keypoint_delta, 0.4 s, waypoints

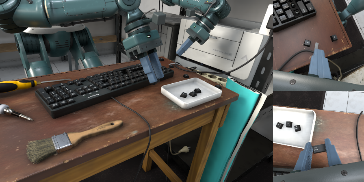R 70 223 492, 43 85 -32, -59 0 -81, 28. L 194 234 768, -56 83 -1, -1 0 100, 0. Base. Camera 289, 3 49 87, 100 -7 0

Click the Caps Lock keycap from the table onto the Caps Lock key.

R525498657486500476479501494 L500500500500500504500500495 B500500500
